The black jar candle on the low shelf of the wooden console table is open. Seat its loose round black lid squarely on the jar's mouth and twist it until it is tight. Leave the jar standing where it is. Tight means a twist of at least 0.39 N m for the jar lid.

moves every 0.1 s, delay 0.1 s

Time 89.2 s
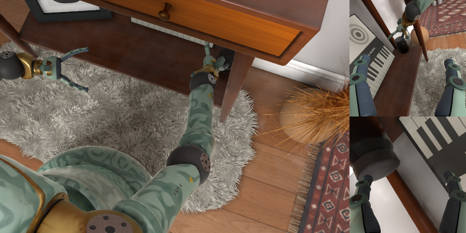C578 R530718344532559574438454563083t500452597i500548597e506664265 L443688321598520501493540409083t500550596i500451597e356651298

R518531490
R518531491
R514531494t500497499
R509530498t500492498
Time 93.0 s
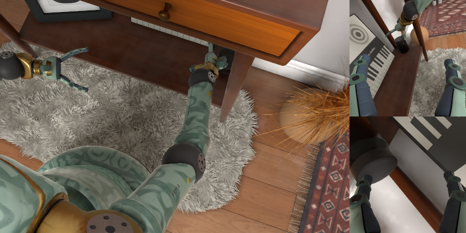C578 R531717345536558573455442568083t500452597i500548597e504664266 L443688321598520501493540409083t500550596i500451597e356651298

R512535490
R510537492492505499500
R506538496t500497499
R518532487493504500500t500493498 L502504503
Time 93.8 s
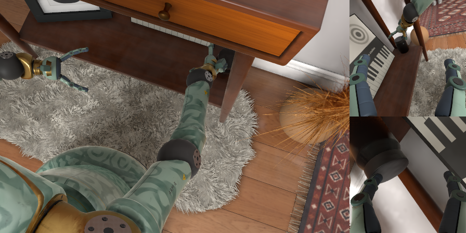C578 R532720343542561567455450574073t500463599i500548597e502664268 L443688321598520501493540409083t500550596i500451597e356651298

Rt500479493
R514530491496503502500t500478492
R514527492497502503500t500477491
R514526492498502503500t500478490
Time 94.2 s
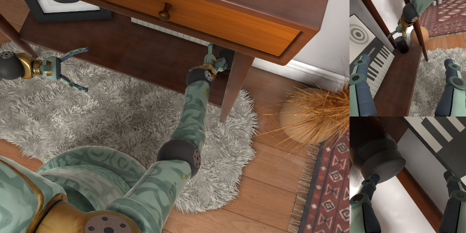C578 R531719344540560569454448572078t500459598i500548597e502664268 L443688321598520501493540409083t500550596i500451597e356651298

R514526492497503503500
R514526492496503502500t500485492
R515526491t500490494
R517526489495504500500t500496497
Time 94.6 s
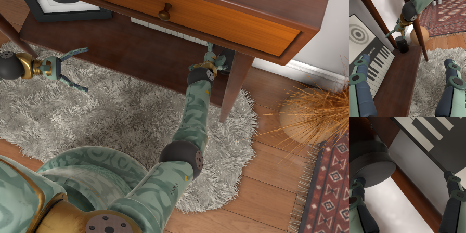C578 R531717346537558572455443569083t500442592i500548597e503664267 L443688321598520501493540409083t500550596i500451597e356651298

R517526488495505500500t500507504
R517527488495505500500t500512507
R517527488495505500500t500512506
R518527488496506501500t500508504
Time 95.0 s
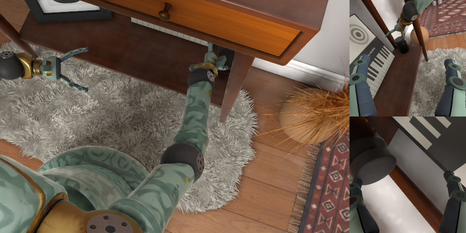C578 R531716346537557573455442568083t500444593i500548597e503665266 L443688321598520501493540409083t500550596i500451597e356651298

R518527489497507501500
R517527489496506500500
R516527489496506500500t500501500
R515527489496506501500
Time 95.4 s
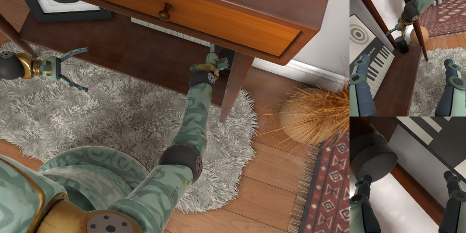C578 R532716345539555574459439567083t500452597i500548597e503665265 L443688321598520501493540409083t500550596i500451597e356651298

R515528490496505501500
R514528491496505500500
hold
hold
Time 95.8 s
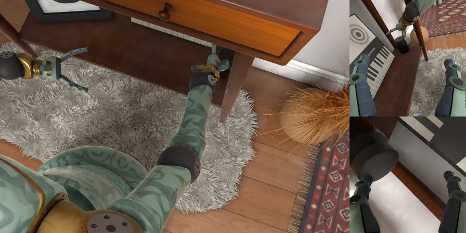C578 R533716344540553575461436566083t500452596i500548597e501666265 L443688321598520501493540409083t500550596i500451597e356651298

R513527491
hold
hold
R502532497
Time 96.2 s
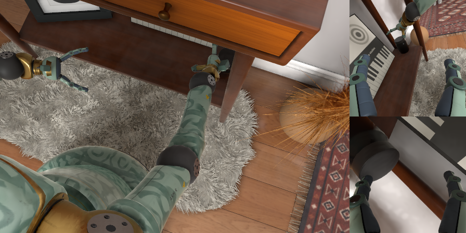C578 R533716344541553574462436566083t500452596i500548597e501666265 L443688321598520501493540409083t500550596i500451597e356651298

R494535503495502501500
R498532501
hold
R513529493495503501500t500494499 L502503503
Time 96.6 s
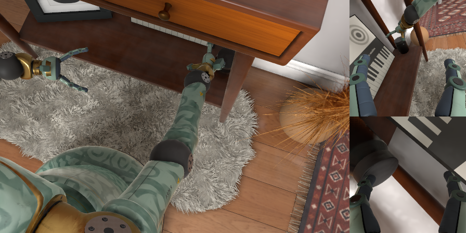C578 R530718345542554573461438568079t500458598i500548597e498666268 L443688320598519501493540409083t500550596i500451597e356651298

Rt500492498
Rt500491498
Rt500493498
R511530492495503501500t500493497 L501503502
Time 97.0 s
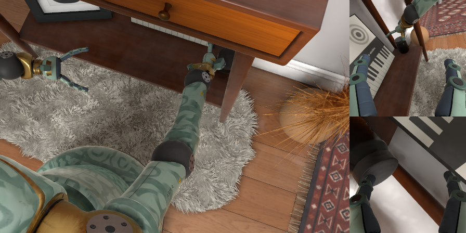C578 R531717346542554573461438568082t500455597i500548597e499666268 L443688321598520501493540409083t500550596i500451597e356651298

R511530492t500492497
R511528492
Rt500491497
Rt500493497
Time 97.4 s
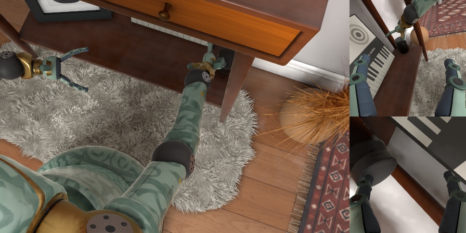C578 R531717346541554574461437568083t500452597i500548597e499666267 L443688321598520501493540409083t500550596i500451597e356651298

R510529491t500494497
R509529493495503500500
R508530495495503501500
R507530496495503501500t500497498
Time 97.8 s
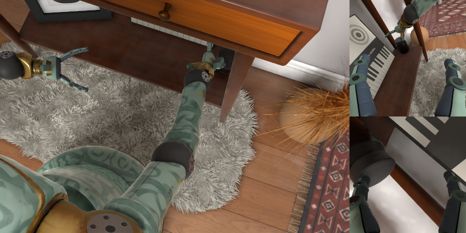C578 R530717346541553574461437567083t500449595i500548597e499666267 L443687321598520501493540409083t500550596i500451597e356651298

R507530497t500498499
R507530497t500499499
R506530498t500501500
R506530498497502502500
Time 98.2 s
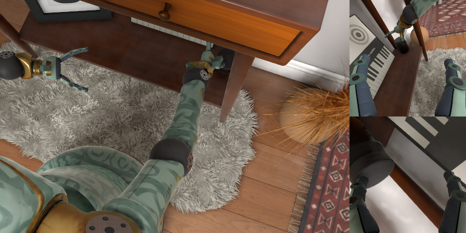C578 R530717347542554573461438568083t500448594i500548597e498665269 L443688321598520501493540409083t500550596i500451597e356651298

Rt500502502
Rt500503502
Rt500504503
Rt500505502
Rt500505502
R505530499t500506502
